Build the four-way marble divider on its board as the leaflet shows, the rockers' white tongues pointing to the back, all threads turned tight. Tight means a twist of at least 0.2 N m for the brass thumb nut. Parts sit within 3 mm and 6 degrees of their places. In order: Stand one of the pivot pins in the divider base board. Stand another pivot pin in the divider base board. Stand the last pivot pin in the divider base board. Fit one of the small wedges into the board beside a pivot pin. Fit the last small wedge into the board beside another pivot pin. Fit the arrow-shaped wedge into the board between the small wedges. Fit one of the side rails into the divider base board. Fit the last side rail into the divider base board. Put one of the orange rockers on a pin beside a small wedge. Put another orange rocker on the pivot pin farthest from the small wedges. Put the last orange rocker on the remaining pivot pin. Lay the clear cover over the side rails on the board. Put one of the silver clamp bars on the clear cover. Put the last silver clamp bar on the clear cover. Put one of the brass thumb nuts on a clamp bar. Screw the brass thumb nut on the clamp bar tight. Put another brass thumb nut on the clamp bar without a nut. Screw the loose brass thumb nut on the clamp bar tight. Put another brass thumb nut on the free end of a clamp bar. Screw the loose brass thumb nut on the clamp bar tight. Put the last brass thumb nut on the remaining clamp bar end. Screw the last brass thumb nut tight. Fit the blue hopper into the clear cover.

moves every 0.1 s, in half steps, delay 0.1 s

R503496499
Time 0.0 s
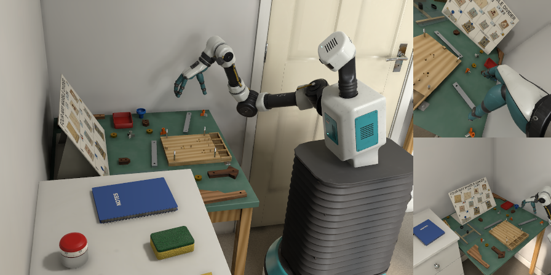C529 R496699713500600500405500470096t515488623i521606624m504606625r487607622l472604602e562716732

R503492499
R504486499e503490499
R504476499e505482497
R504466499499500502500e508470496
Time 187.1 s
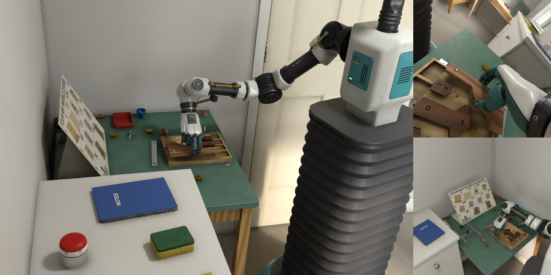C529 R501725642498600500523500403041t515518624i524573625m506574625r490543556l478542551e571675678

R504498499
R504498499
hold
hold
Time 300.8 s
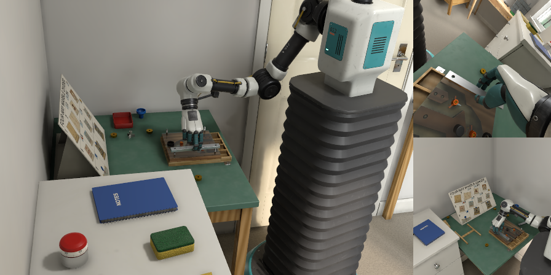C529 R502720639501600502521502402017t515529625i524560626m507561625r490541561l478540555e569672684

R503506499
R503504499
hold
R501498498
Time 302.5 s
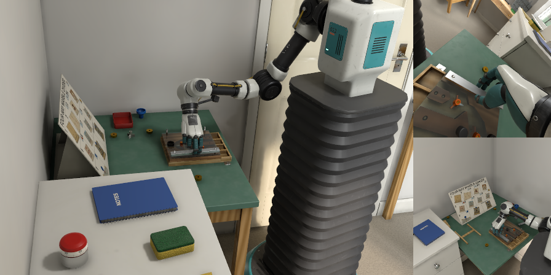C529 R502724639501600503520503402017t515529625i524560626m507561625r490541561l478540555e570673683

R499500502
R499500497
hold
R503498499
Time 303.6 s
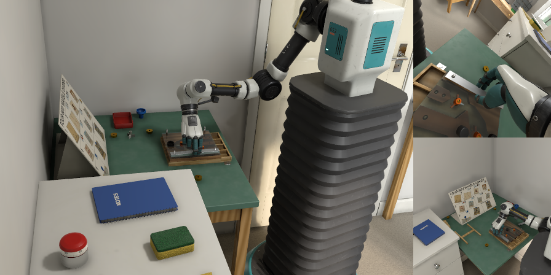C529 R502725639501600503520503402017t515529625i524560626m507561625r490541561l478540555e569673683

R503500499
R503500499
R503500499
hold
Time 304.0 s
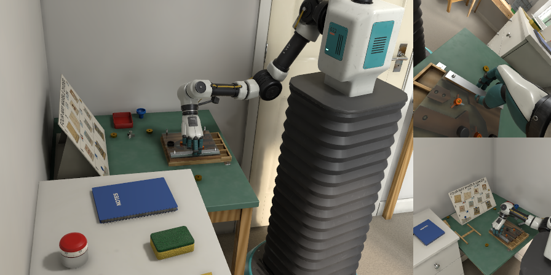C529 R502726639500600502520502402017t515529625i524560626m507561625r490541561l478540555e570673683

R503498499
hold
hold
hold
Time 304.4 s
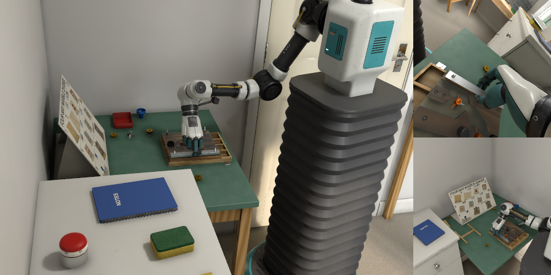C529 R502726639500600502520502402017t515529625i524560626m507561625r490541561l478540555e570673683

Rt501504499m500499500
R501494498t500501500i500499500
Rt500499500i500501500m500501500
Rt500497500i500503500m500504500
Rt500495500i500505500m500506500
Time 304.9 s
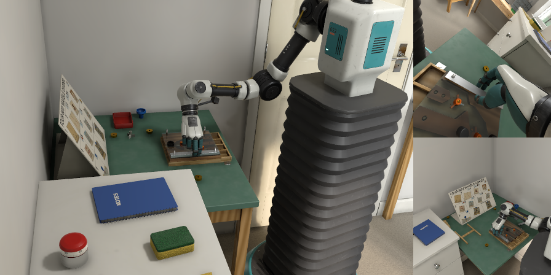C529 R502726639500600503520502402019t515528625i524561626m507562625r490541561l478540555e570673683

Ri500508500m500506500r500500502l500500502
Rt500499500r500499503l501499503
Ri500503500
R502492501t500498500i500504500m500504500r500500502l501499503
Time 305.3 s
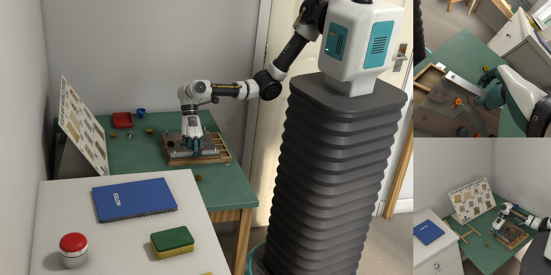C529 R502726639500600503520502402030t515524625i524569626m507568625r490541563l478540557e570673682

R503466505r500500502
R501442517499508502500i500503499
R495444553499534502500
R493466592500562500500
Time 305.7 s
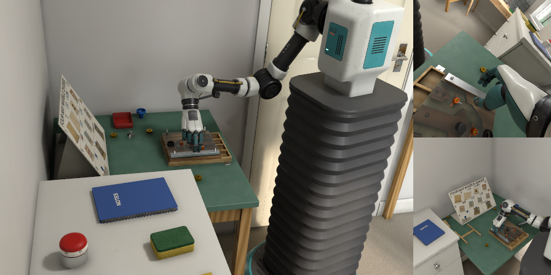C529 R502719641499600502516502401035t515522625i524572626m507572625r490540566l479539559e570673686

R491486617498578499500
R490494621498580499500
R489498618498580499500
R489498618499580502500
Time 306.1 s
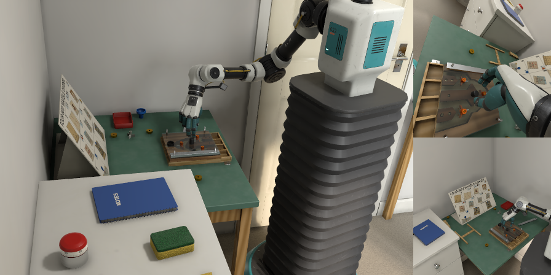C529 R500716664501600502465502406035t515522625i524573625m507572625r490540566l479539560e578667713

R488498616499580502500
R488496616499580502500
R489498612499578502500
R489498610499576502500
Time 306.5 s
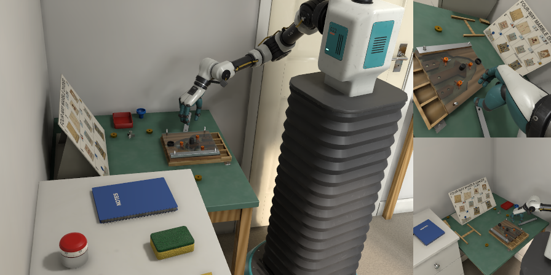C529 R497716688501600500421501438035t515522625i524573625m507572625r490540566l479539560e585652736

R488498608502572501500
R488498608502572501500
R489508597502566501500
R491524585501558503500
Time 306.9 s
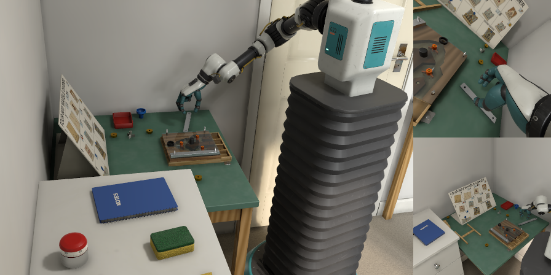C529 R495716709501600500401501483035t515522625i524573625m507572625r490540566l479539560e586639746

R493538559501540503500
R497544528502520501500
R500536506
hold
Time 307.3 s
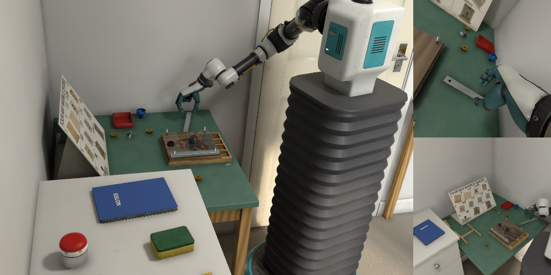C529 R494724719500600500400500506035t515522625i524573625m507572625r490540566l479539560e589644743

R501504498
R499498497500500500500
hold
hold
